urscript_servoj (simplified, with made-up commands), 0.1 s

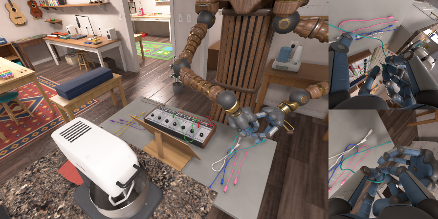R joints 0 64 -75 68 95 -84 -32, 582 260 225, -44 37 -82, 2 91 41, 4, tips 0 -10 178, 13 0 178, 0 13 179, -11 0 178. L joints 90 78 -128 128 33 -16 -63, 571 270 202, 62 -53 -58, 65 76 0, 29, tips 0 21 173, 110 0 179, 0 -28 178, -111 0 179. Torso joints 431. Base. Camera 1343 325 879, -62 -51 -59, -58 81 -9
right: servoj([0.0052, 1.1117, -1.3133, 1.1867, 1.6497, -1.4667, -0.5627])
right: rq_move(250)
right: set_thumb([0.000, -0.010, 0.178])
right: set_index([0.013, 0.000, 0.178])
right: set_middle([0.000, 0.013, 0.179])
right: set_ring([-0.011, 0.000, 0.178])
left: servoj([1.5738, 1.3672, -2.2274, 2.2299, 0.5699, -0.2838, -1.1048])
left: rq_move(218)
left: set_thumb([0.000, 0.021, 0.173])
left: set_index([0.110, 0.000, 0.179])
left: set_middle([0.000, -0.028, 0.178])
left: set_ring([-0.111, 0.000, 0.179])
set_torso([0.431])
set_base([0.000, 0.000, 0.0000])

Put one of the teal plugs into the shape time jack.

right: rq_move(255)
right: set_thumb([0.000, 0.027, 0.146])
right: set_index([-0.036, 0.000, 0.129])
right: set_middle([0.000, -0.040, 0.127])
right: set_ring([0.038, 0.000, 0.129])
left: rq_move(210)
left: set_thumb([0.000, 0.027, 0.179])
left: set_middle([0.000, -0.028, 0.179])
left: set_ring([-0.110, 0.000, 0.179])
set_base([0.000, 0.000, -0.0001])
